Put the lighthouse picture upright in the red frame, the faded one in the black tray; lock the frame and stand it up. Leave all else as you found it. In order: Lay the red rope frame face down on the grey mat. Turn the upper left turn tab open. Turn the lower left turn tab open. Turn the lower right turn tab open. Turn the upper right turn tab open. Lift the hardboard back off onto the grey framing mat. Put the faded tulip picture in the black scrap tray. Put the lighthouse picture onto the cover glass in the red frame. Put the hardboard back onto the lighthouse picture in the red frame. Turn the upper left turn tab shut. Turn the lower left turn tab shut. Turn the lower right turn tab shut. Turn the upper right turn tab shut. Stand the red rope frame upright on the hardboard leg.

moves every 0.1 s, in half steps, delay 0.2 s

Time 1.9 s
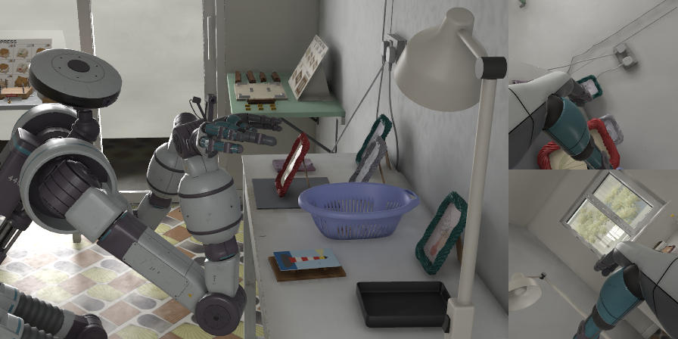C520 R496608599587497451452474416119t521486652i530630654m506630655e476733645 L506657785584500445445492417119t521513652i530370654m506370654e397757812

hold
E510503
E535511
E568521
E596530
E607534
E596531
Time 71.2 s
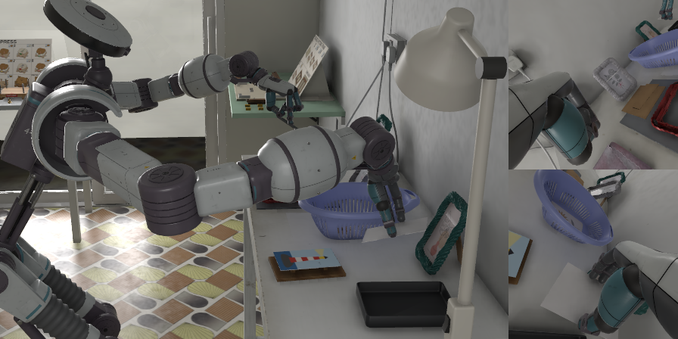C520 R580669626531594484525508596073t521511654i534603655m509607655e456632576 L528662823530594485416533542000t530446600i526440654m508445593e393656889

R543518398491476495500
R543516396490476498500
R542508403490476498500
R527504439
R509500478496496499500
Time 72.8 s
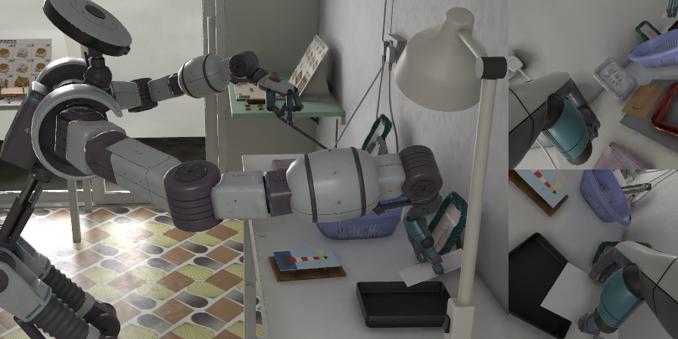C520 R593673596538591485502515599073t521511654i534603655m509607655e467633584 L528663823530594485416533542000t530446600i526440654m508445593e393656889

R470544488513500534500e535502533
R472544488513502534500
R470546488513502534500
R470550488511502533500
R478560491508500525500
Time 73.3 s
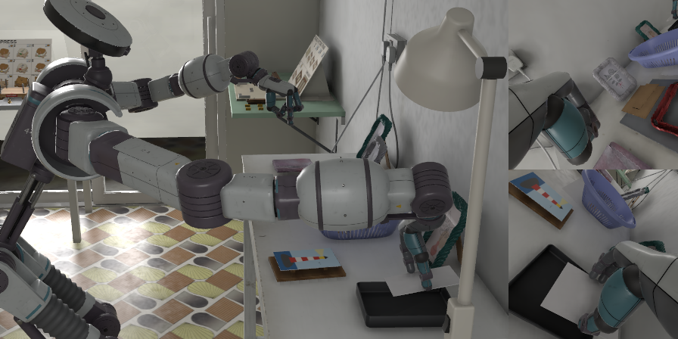C520 R585683594515599495499505600073t521511654i534603655m509607655e476634592 L528663823530594485416533542000t530446600i526440654m508445593e393656889

R487568496502500516500
R494558499
R498538500
R500516500
hold
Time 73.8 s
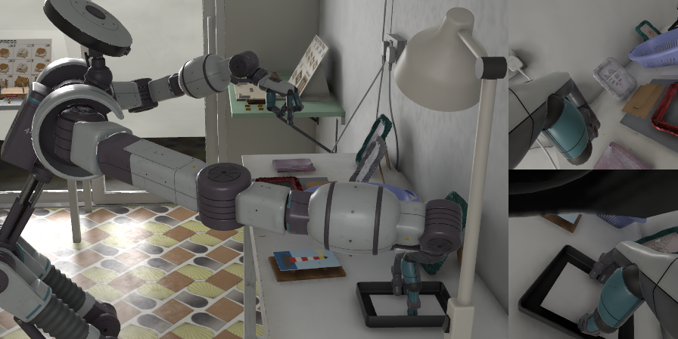C520 R581697593500600500499500600073t521511654i534603655m509607654e481640599 L528663823530594485416533542000t530446600i526440654m508445593e393656889

hold
hold
hold
Rt500503500i500499500m500499500
Rt500499500i500504500m500501500
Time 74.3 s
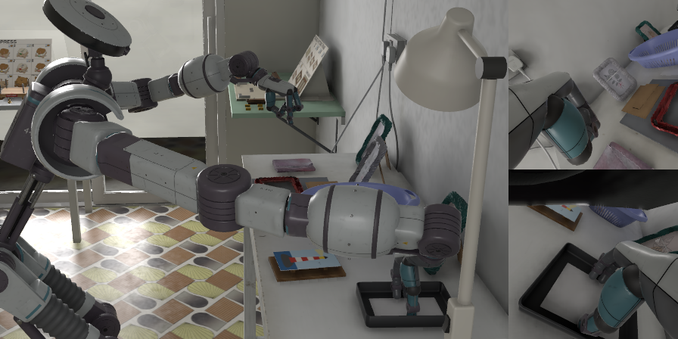C520 R581697593500600501499499600073t521511654i534603655m509606654e481640599 L528663823530594485416534542000t530446600i526440654m508445593e393656889

Rt500496500i500506500m500503501
R502510500498500500500i500507500
Ri500507500m500503501
Ri500505500m500504501
Rm500505501
Ri500499500
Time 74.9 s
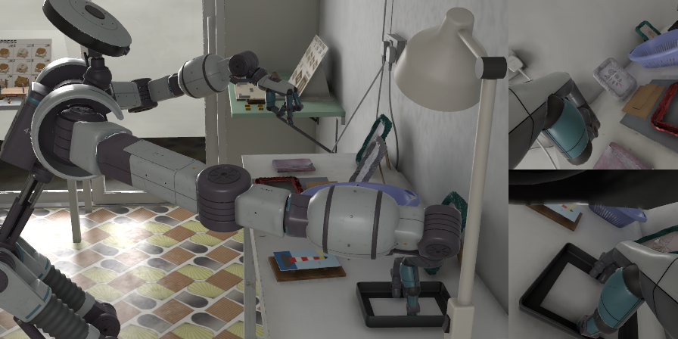C520 R580697593501600501499499600080t521507654i534610655m509607654e481640599 L528662823530594485416534542000t530446600i526440654m508445593e393656889

Rm500506501
hold
R502508502i500499500m500506501
R502500502m500507501
R502488502i500499500
R502474502
R500454502500500500500m500499500
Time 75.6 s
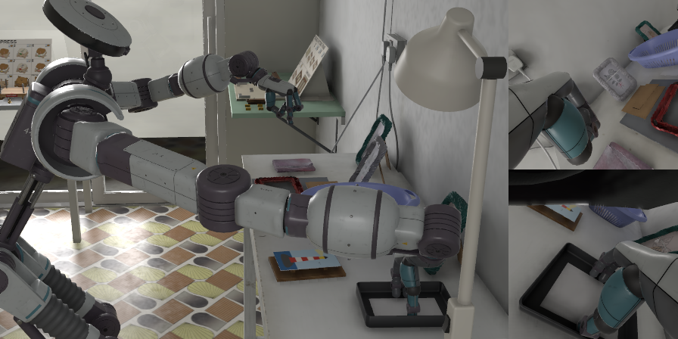C520 R581697593500600501499499600083t521507654i534610655m509612655e481640599 L528663823530594485416533542000t530446600i526440654m508445593e393656889

R495428507m500496500e492466485
R490412516500498498500
R477432532499498494500
R461462550499496492500
R450484560498496490500
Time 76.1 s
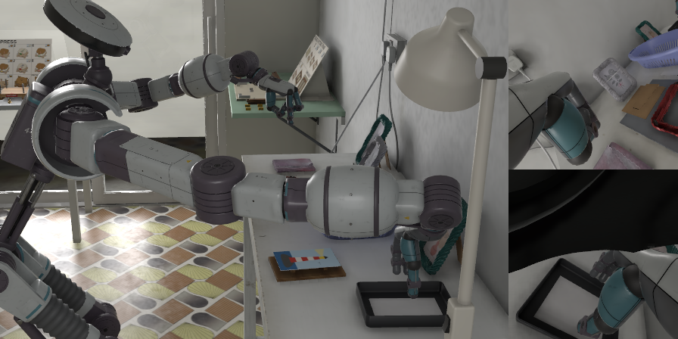C520 R579680597502600500498500600082t521507654i534609655m509610655e476633592 L528662823530594485416533542000t530446600i526440654m508445593e393656889

R442488574500494488500
R434492585500494488500e420494437
R429492592500492488500e425490447
R431492591500492486500e433492456
R431494589502492486500e440494463
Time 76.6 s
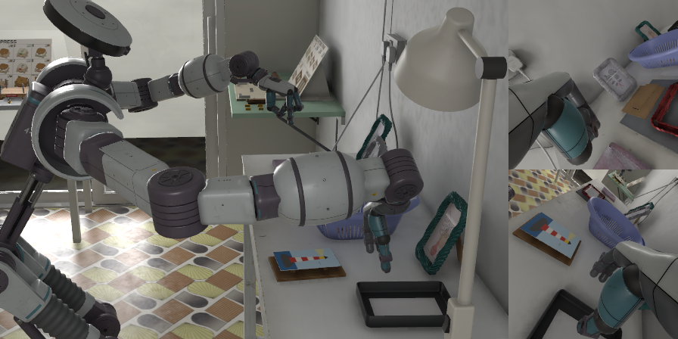C520 R566677613511599496494505600082t521507654i534609655m509610655e459634578 L528662822530594485416534542000t530446600i526440654m508445593e393656889

R432494587502494488500e445492468
R432494587500494488500e454490475
R431494589500492488500
R431494589500492488500
R439496580500494490500
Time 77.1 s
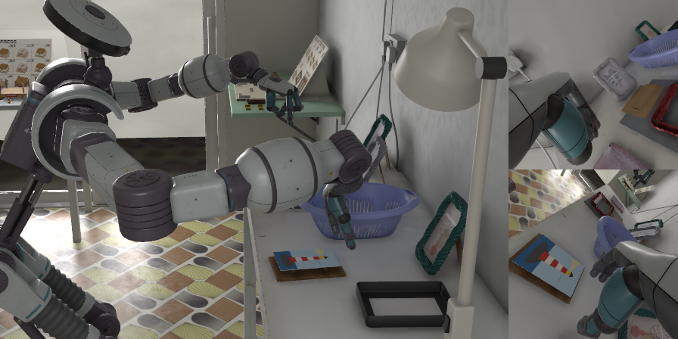C520 R547675638525597494489509599082t521507654i534609655m509610655e442631568 L528662823530594485416533542000t530446600i526440654m508445593e393656889

R465498548501496494500
hold
hold
hold
R500500500
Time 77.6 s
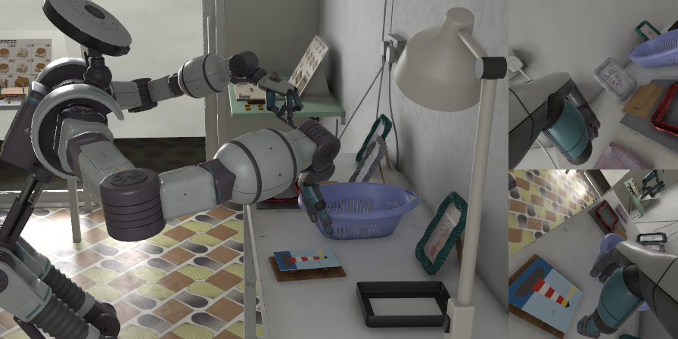C520 R539674649531595494487510599082t521507654i534609655m509610655e439630566 L528662823530594485416533542000t530446600i526440654m508445593e393656889

hold
R498498500
R498498500
hold
hold
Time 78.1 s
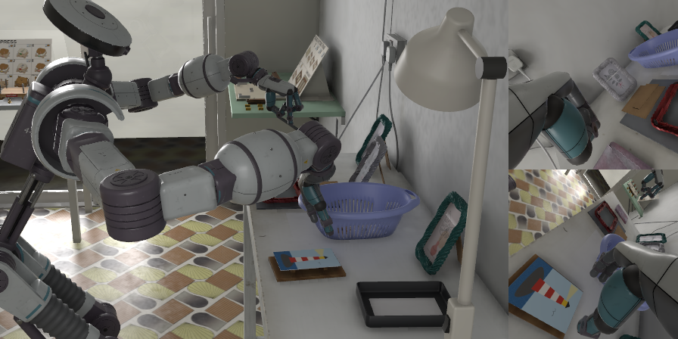C520 R539674649530595495486510599082t521507654i534609655m509610655e439630566 L528662823530594485416533542000t530446600i526440654m508445593e393656889

R503514495502500510500t500498500i500502500m500501500
R506530489503500522500t500497500i500503500m500502500
R508540489505500530500
R508540489505500530500
R506538489505500530500
R504538487504500528500
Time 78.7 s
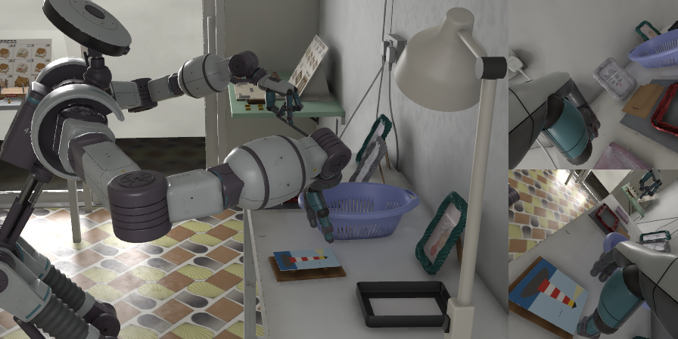C520 R539680647515599498485505599087t521504654i534612655m509612655e445632569 L528663823530594485416533542000t530446600i526440654m508445593e393656889

R503544491
R502548498499500506500e505504503
R498540500
R498524500
R500512500
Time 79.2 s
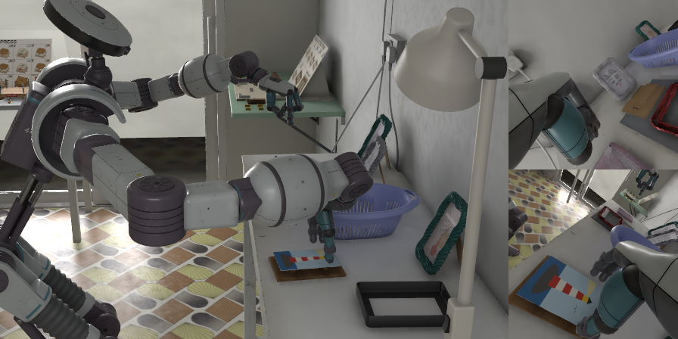C520 R539691645500600500485500599087t521504654i534612655m509612655e450635572 L528662823530594485416533542000t530446600i526440654m508445593e393656889

R500504500
Rm500501500
hold
Ri500498500m500498500
Rt500504500i500494500m500494500
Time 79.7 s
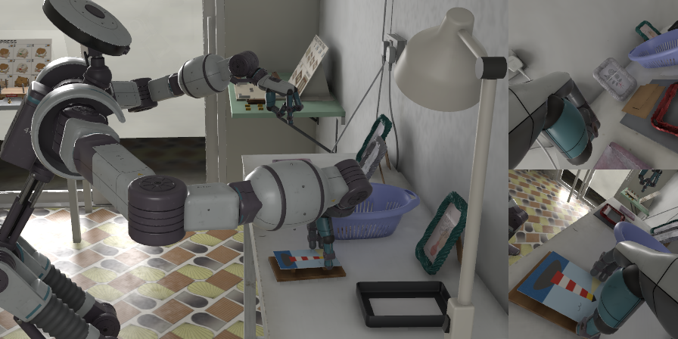C520 R539693645500600500484500599088t521504654i534612655m509612655e449635572 L528662823530594485416533542000t530446600i526440654m508445593e393656889

Rt500508500i500491500m500491500
Rt500499500i500489500m500489500
Rt500501500i500499500m500499500
Rt501507500i500498500m500498499
Rt501513500i500497500m500497499
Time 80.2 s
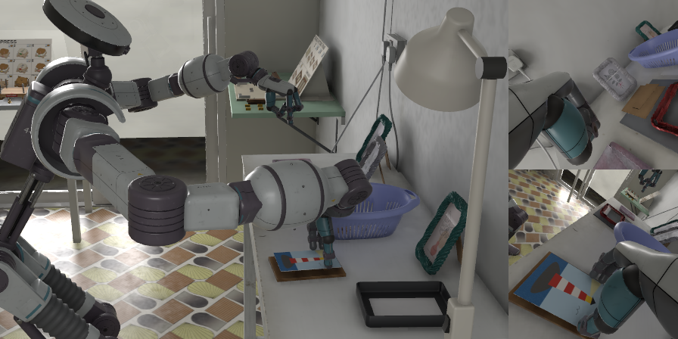C520 R539693646500600500484500599076t521506654i534602654m509604655e449635572 L528663823530594485416533542000t530446600i526440654m508445593e393656889

Rt501513500
Rm500496500
hold
hold
Lt500499502i500496501m500500501
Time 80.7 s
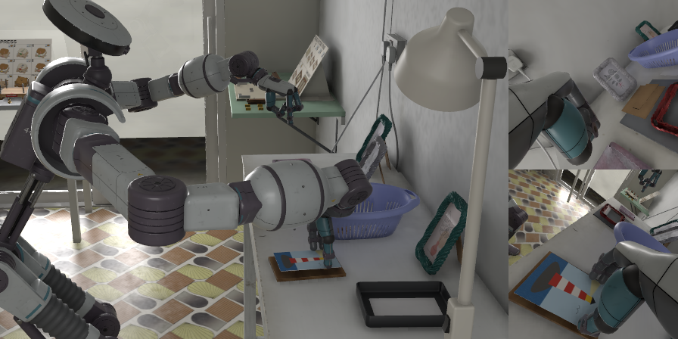C520 R539693645500600500484500599073t521510654i534602654m509605654e449635572 L528662823530594485416533542000t530446600i526440654m508445593e393656889

Lt498501521i499486504m499499514
Lt495522546i501461506m499488538
Lt493556549i506440501m499453555
Lt494560529i506453498m502429543
Lt497543506i506474496m502440519
Lt499520497i504487496m501472501
Lm500490499
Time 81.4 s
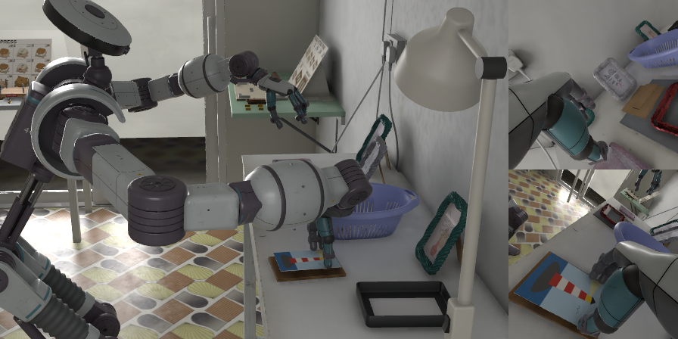C520 R539693645500600500484500599073t521510654i534602655m509605654e449635572 L528663823530594485416533542097t522501654i531379656m508388655e393656889

hold
hold
hold
R500500502 L501500496495496507500t500492501i500498499m500503500
R500496502 L501500492488492514500t500488501i500502499m500507500
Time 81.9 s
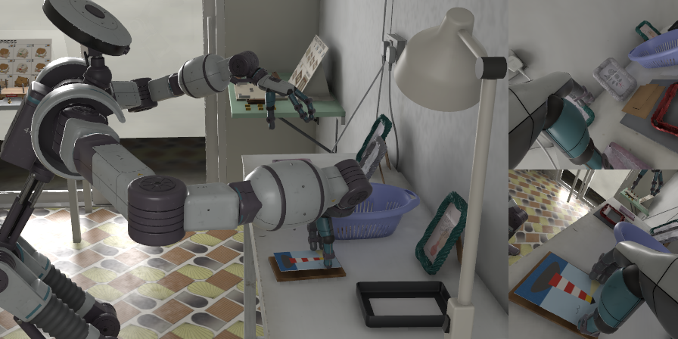C520 R539693645500600500484500599073t521510654i534602655m509605654e449635572 L528662823530594485416533542119t522514652i533376655m509370654e393656889

R500490502 L500498490484490517500t500487501i500505499m500510500
R500486500 L500498490482490517500i500507499m500511501
R500476500 L498496488482490515500t499493500i500508499m500510500
R502466500500502502500 L498498490484488515500i500504500m500505500
R504444501502512510500 L498498490484488517500t500497500i500504500m500505500
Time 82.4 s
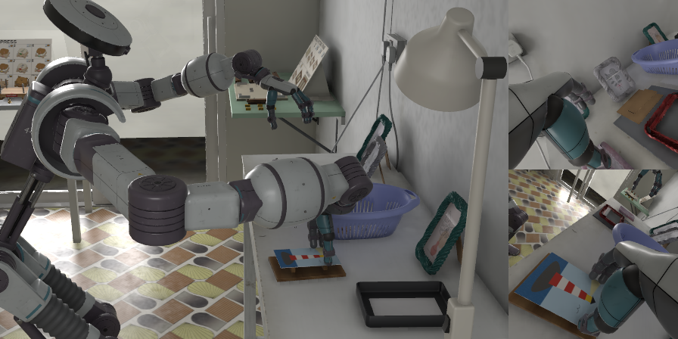C520 R539690646500600500484500599073t521510654i534602655m509605654e449635572 L528662820519595474409527531093t522498653i533385655m509384655e397656888

R504428501505522521500 L500498490484490517500t500495500i500501500m500502500
R506420501506526527500 L500498490484490515500t500500501i500502500m500502500
R506420501504528528500 L498500490484490517500t500501500
R505424505504528528500e518484509 L498500490482490517500t500502500
R504430512506526527500 L498500490482490517500
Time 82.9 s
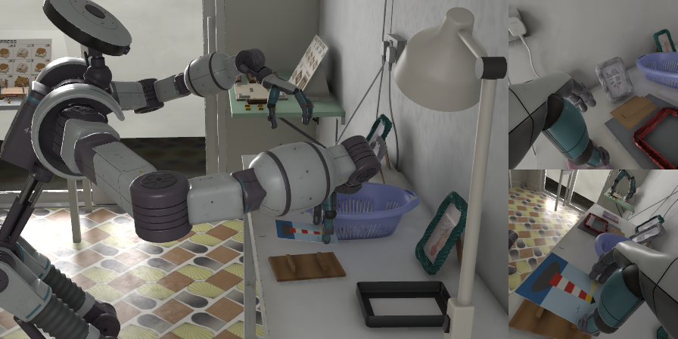C520 R540672646483598505502495600073t521510654i534602655m509605654e452633573 L527662817508592462403516518086t521495653i533388655m509388654e399656887

R501444520506526527500 L498500490484490515500e506496499
R499460533504526528500 L500498490484490515500
R497478545504528528500 L500498490484488517500
R496490555506528525500 L498500490484488517500
R493500560506528525500 L498500490484490517500
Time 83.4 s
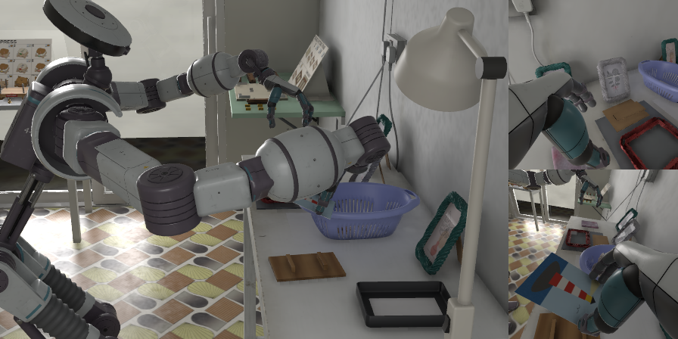C520 R539659652464592514525495597073t521510654i534602655m509605654e455631575 L526661814500586450401506509087t521495653i533388655m509388654e401656887

R492504564506526525500 L498500490484490515500
R492506566506526527500 L498500490484490515500
R492504566508528527500 L498500490484490517500
R492504564508528525500e498500498 L498500490482490517500
R489506562506528525500 L498500488482490515500
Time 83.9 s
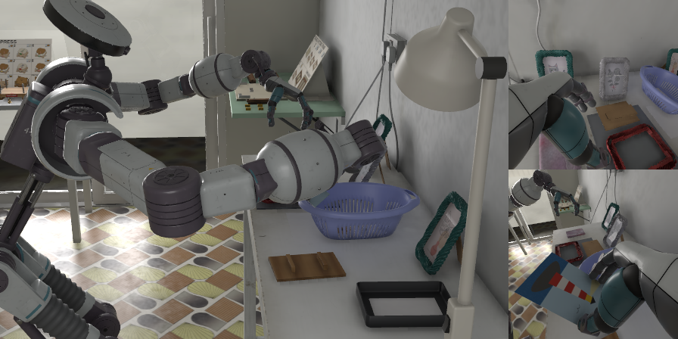C520 R536658670446579531550500587073t521510654i534602655m509605654e458633577 L526661810493577436401490498087t521495653i533388655m509388654e403657886

R489506562506528525500 L497500490484488515500
R490506564506528525500 L497500490484488517500
R490504564506528525500 L498502490484490517500
R490506564508528527500 L498502488484490517500
R487506563508528527500 L498502488484490517500
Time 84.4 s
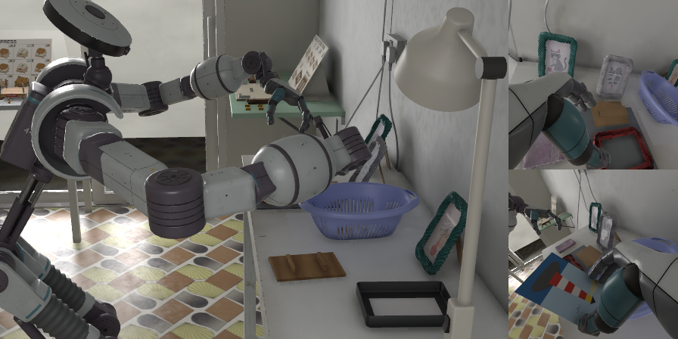C520 R534659686440565547567509574073t521510654i534602655m509605654e458634577 L525660807490566426403476492087t521495653i533388655m509388654e403658885

R487506563506528525500e498498498 L497500490484490515500
R488504565506528525500e502496502 L497500490482490515500
R488504565506528525500e502498502 L497500490482490515500
R488506565506528525500 L498502490484490517500
R488506565506528525500 L498502488484490517500
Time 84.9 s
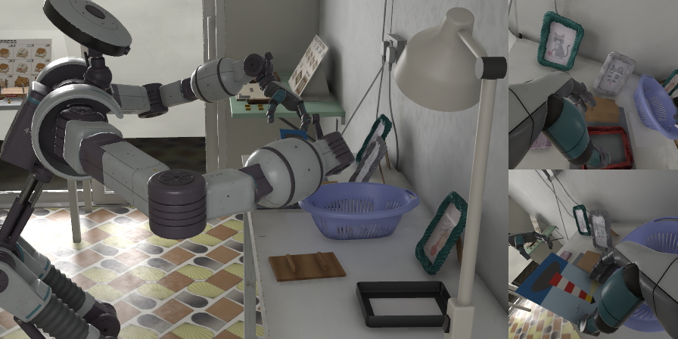C520 R531659705440545566579526555073t521510654i534602655m509605654e459634578 L524660804489551415409460488087t521495653i533388655m509388654e403660885

R486506565506528527500 L496502488484488517500
R486506565506528527500 L496502488482488517500
R484504565506528525500 L497500490484490515500e494500503
R486504565506526525500e516488510 L496502488484490515500
R486504565506526525500 L496500488484490517500
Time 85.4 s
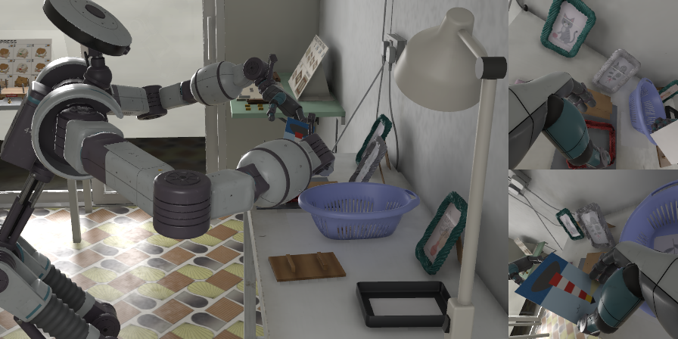C520 R528660723449528582582543537073t521510654i534602655m509605655e461635579 L524660800491537407417445486087t521495653i533388655m509388654e402662884

R486502565506528525500 L496502488482490517500
R484504565506528525500 L496500488482490515500
R484504565504528528500 L496502488484490515500
R483502563504526526500 L496500488484490515500
R485502559506524523500 L496502488486490514500
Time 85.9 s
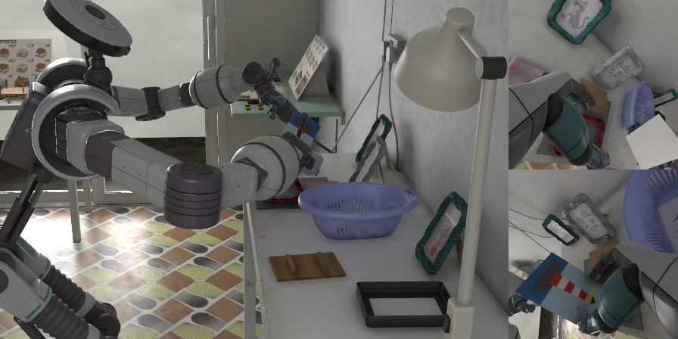C520 R525661740465513593576561520073t521510654i534602655m509605655e468631585 L523659797496521402427432488087t521495653i533388655m509388654e401664885

R485502559506522523500 L496502488486490514500
R485502559504522526500e536512535 L496500488486490514500
R485502561504524526500e536542537 L497502490486490514500
R485504563504526526500 L494502489484490515500
R488504554505524521500 L496502488486492512500
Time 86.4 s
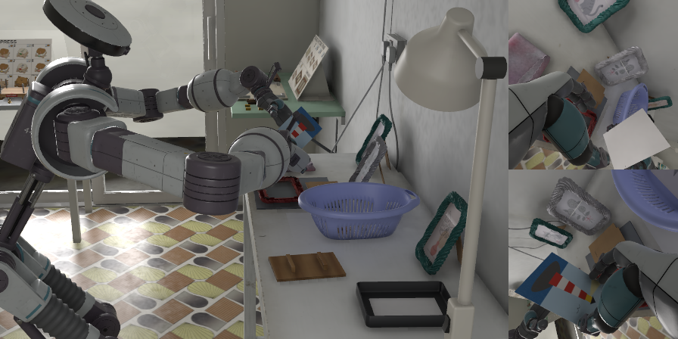C520 R522661756484503599564576508073t521510654i534602655m509605655e477631593 L522659794503508400438422492087t521495653i533388655m509388654e399665885

R495498531504514512500 L497498496493496507500
hold
hold
hold
hold
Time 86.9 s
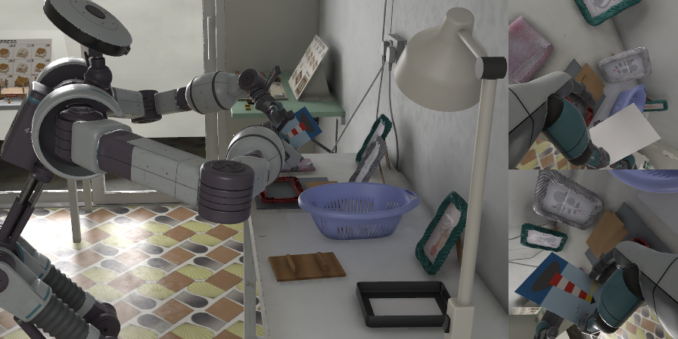C520 R521661763494500600557582503073t521510654i534602655m509605655e482637599 L522659793506503400443418495087t521495653i533388655m509388654e398666885

L517494467
L532486434
L534484418498500502500e563500474
L526488429
L514494443
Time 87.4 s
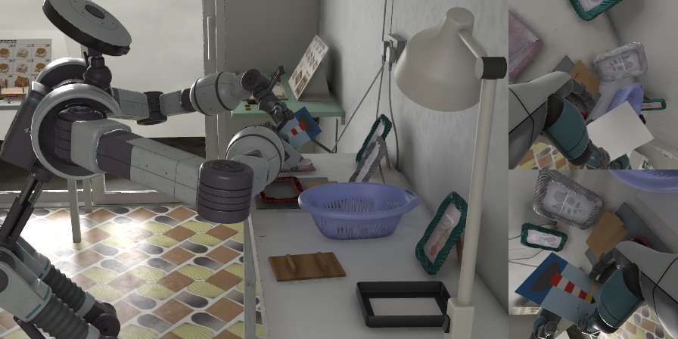C520 R521661763494500600557582503073t521510654i534602655m509605655e482637599 L526657782506502400443418495087t521495653i533388655m509388654e406666881

L504500459
L500500476
hold
hold
Lm501501500
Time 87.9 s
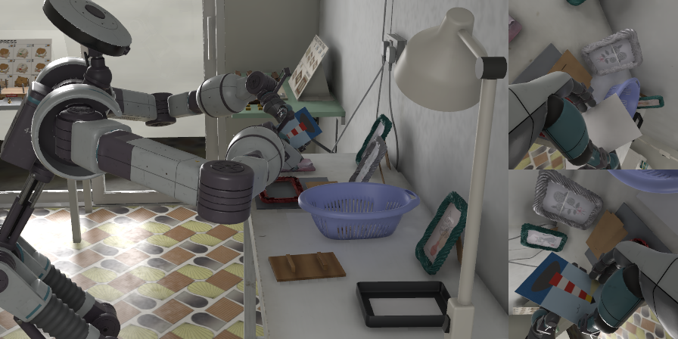C520 R521661763494500600557582503073t521510654i534602655m509605655e482637599 L528656773506502400444418495087t521495653i533388655m509388654e412667878

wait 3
L500498498
hold
Lm499500500
hold
hold
Lt500496500i501503500m500504500
Lt500493500i500507500m500507500
Lt500490500i500509500m500510500
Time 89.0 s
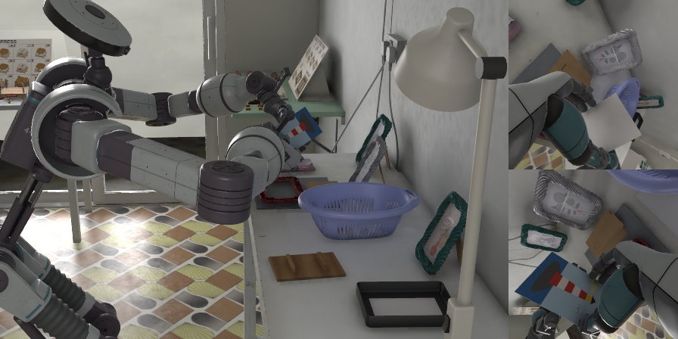C520 R521661763494500600557582503073t521510654i534602655m509605655e482637599 L528656773506502400444418495086t521495653i533389655m509388654e412667879

Lt500495500i500505500m501500500
Lt500496500i501500500m500499500
Lt500499500i500501500m500501500
Lt500496500i500503500m500503500
Lt501493500i499505500m500506500
Lt501492500i499506500
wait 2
Rt501508500i499498500m500496499
Rt501502500i500503500m500500499
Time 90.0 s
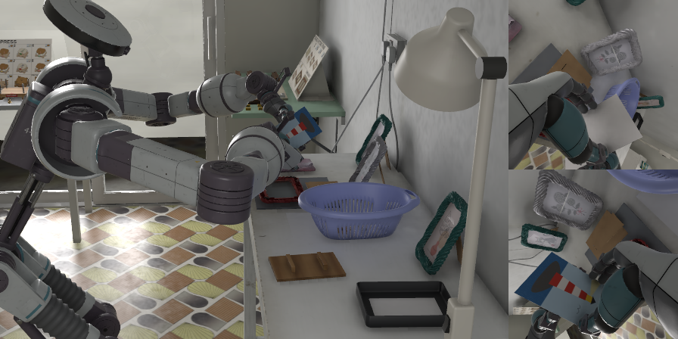C520 R521661763494500600558582503073t520510654i534602654m509605655e482637599 L528656773506502400444418495073t521487653i534395655m509392655e412667879

Rt501496500i500508500m500505500
Rt501493500i500510500m500507500
Rt501493499i500510500m500506500
Rt501494499i500504500
Rt501495499 L500502500
Rt501497500i500499500
hold
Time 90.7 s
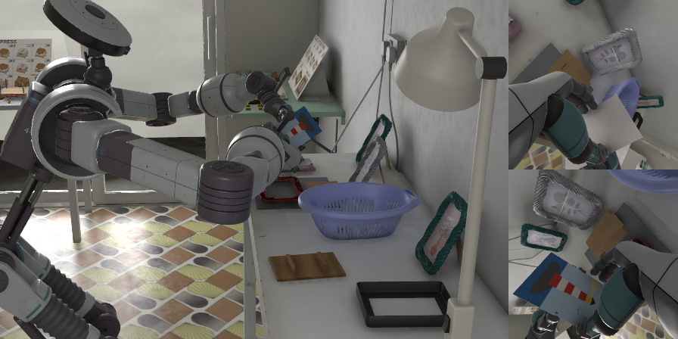C520 R521661763494500600557582503090t521503653i534613655m509612654e482637599 L528656773506502400444418495073t521488653i533396655m509393655e412667878

hold
R501500492
R501500482t500501500
R504500457t500502500
R504500433 L500500500502500500500
R506498406t499502500e433476431 L500502498511504494500
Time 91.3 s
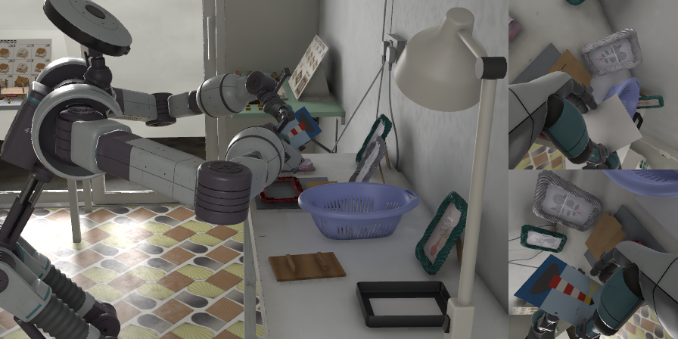C520 R521661759494500600557582503090t522502653i534612655m509612654e479636596 L528656773506502400444418495073t521487653i533396655m509393655e412667879

R506498394498498498500 L500504498521510491500
R510496403490494489500 L500508498525512490500
R513496427483488478500 L500508500525512490500
R514496457478484473500 L500510500525512490500
R513494478478482473500 L502510502527514490500
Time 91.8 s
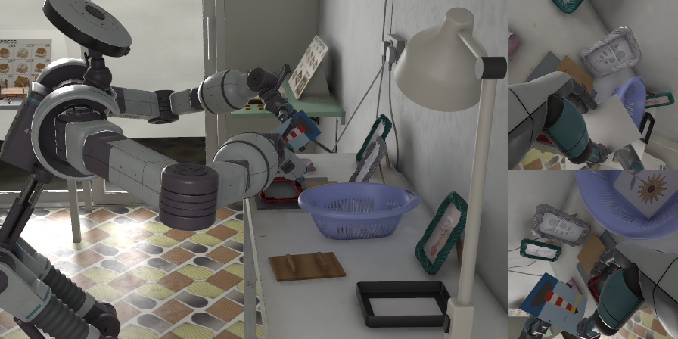C520 R523661736491507599563578501089t521503653i534612655m509612654e462631580 L528658773499518402437423487073t521487653i533396655m509393655e415664878

R512492488478484473500 L502510500526514488500
R512494488477484471500 L502508498526512488500
R508494489477484471500 L498508498527512490500e516472498
R508492487477484471500 L498508498525512490500e516472498
R508492489478484473500 L500506498524512488500
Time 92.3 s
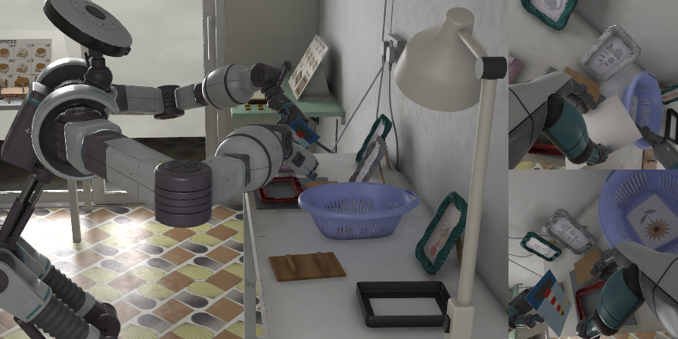C520 R525660732482528594579561497089t521503653i534612655m509612654e461629579 L528661773492538408429433479073t521487653i533396655m509393655e419660877

R508494489478484473500 L499510496527514490500
R509492491478484473500 L499506496527514490500
R508494489478484473500e505486503 L499510496525512490500
R506494489478484473500e505480505 L497508496524512488500
R507494491477484471500e505484503 L497508496526512488500
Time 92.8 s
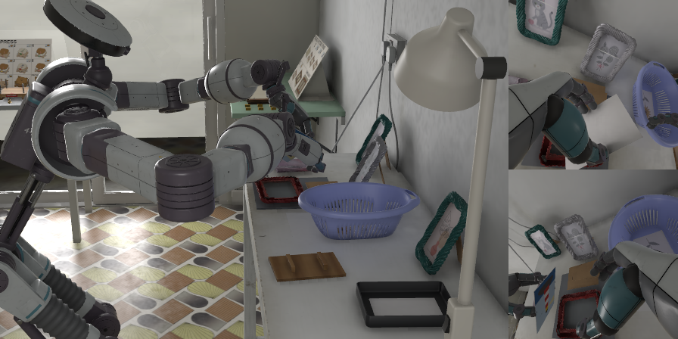C520 R527659728478553582593537500089t521503653i534612655m509612654e463626580 L527665773486561422420447473073t521487653i533396655m509393655e425653876

R507494491477484471500 L497508496526512488500
R506496489476484473500 L497512496527512490500
R508490489478484473500 L499506496525514488500
R505496491478484473500 L497510494525514490500
R505496491477484471500 L497510496525512490500
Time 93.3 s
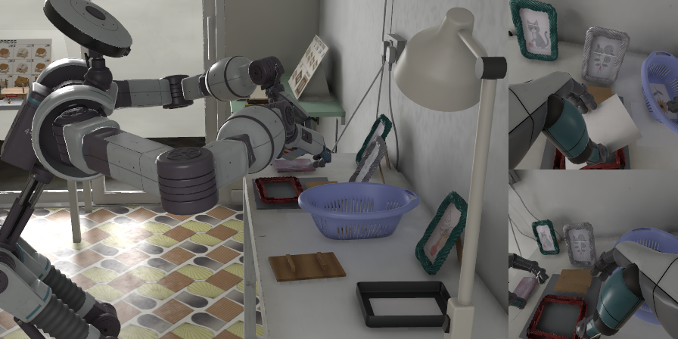C520 R529659725483572567598516508089t521503653i534612655m509612654e464623581 L526667773485577438412461472073t521487653i533396655m509393655e428649874

R505494491477484471500 L497510496526512488500e515474492
R504496489478484473500 L497512496526512488500
R504496489478484473500 L497510494526512488500
R504498489478484473500 L497512494525512490500
R505496491478486473500 L497510494525512490500
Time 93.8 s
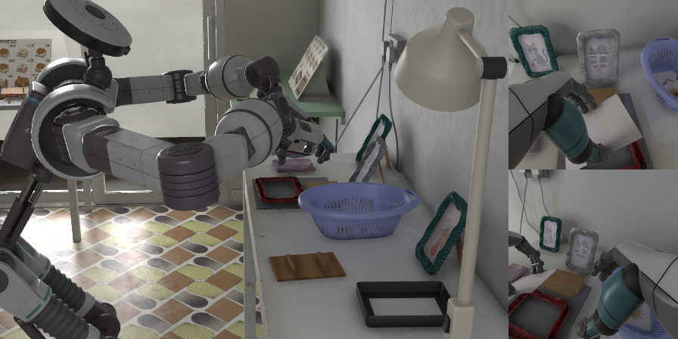C520 R531658721494587550598494521089t521503653i534612655m509612654e464621582 L526671773488590459406476475073t521487653i533396655m509393655e431644873

R505496491478486473500 L497510494525512490500
R503496491477484471500 L497512496527512490500
R502498490477482471500 L495512495527514490500
R502498490478484473500 L495512493525514488500
R502498490478484473500e496492499 L497512494525512488500
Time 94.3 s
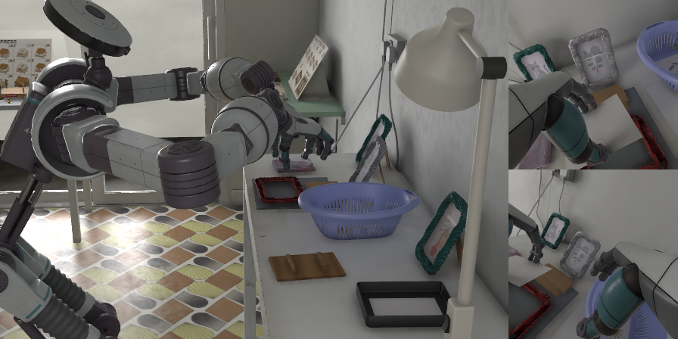C520 R533658717514595529588475539089t521503653i534612655m509612654e464620582 L525674772494598484402491483073t521487653i533396655m509393655e436641870

R503498491480486475500 L497512496525510490500
R503498493487490484500 L498508498515508494500
L498502498506504497500
hold
L500500500
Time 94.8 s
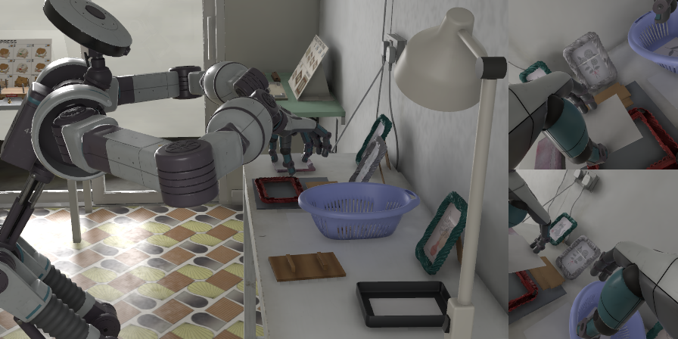C520 R534657715527594518579467552089t521503653i534612655m509612654e463620581 L525677772501600500400501491073t521487653i533396655m509393655e438639868

L498506498
L486530486500498500500e501512496
L474558476500496500500e503524493
L469572470500496500500e505532491
R500502500 L472568474500496500500
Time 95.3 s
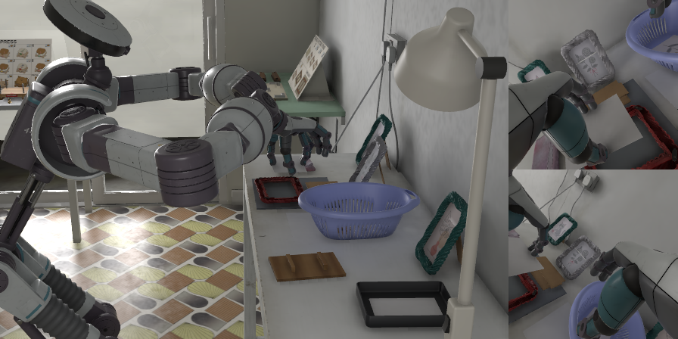C520 R534657715527594518579467552089t521503653i534612655m509612654e463619581 L523680770501600500401500490073t521487653i533396655m509393655e438640868

L483554482
L493542493
L498530498
L500520500
L500510502
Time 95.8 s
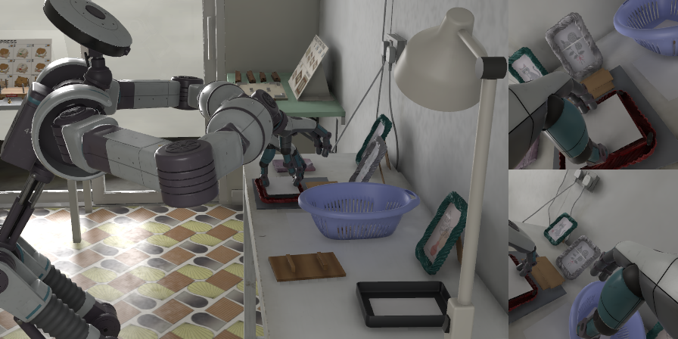C520 R534657715527594518579467552089t521503653i534612655m509612654e463620581 L518696766500600500401500488073t521487653i533396655m509393655e438649866

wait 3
Lt500492500i500503500
Lt500498500i500499500m500501500
Lt500505500i500495500m500498500
Lt500507500i500493500m500497500
Lt500508500i500493500m500496500
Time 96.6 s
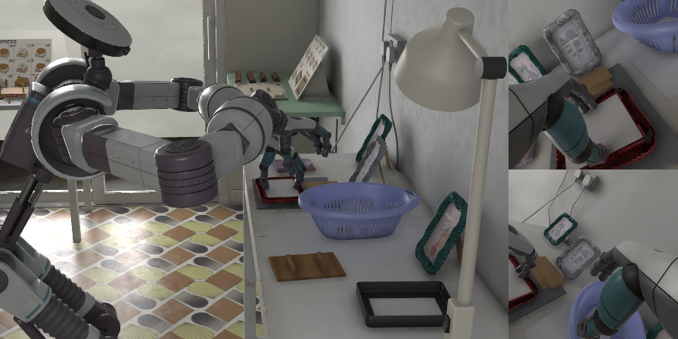C520 R534657715527594519579467552089t521503653i534612655m509612654e463620581 L518697766501600500401501488073t522488653i533396655m509393655e438650866

L500502500t500506500
Li500499500m500499500
Li500501500
hold
hold
L500494500
